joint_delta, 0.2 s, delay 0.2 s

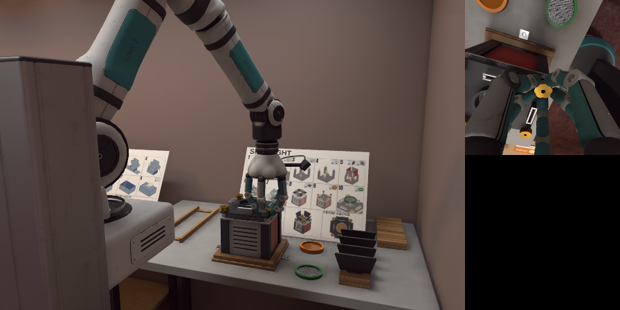R joints 25 22 116 0 43 -168, 485 -196 960, 0 0 -100, -80 60 0, 20, tips 0 -17 146, 18 -6 146, 11 16 146, -10 14 146, -16 -5 146. Torso joints 703. Base. Camera -399 -443 1262, 92 36 -17, 36 -93 -1

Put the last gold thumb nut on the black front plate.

R500500499500501692485t499514492i481507488m490483489r511484489l520505488 B500500500
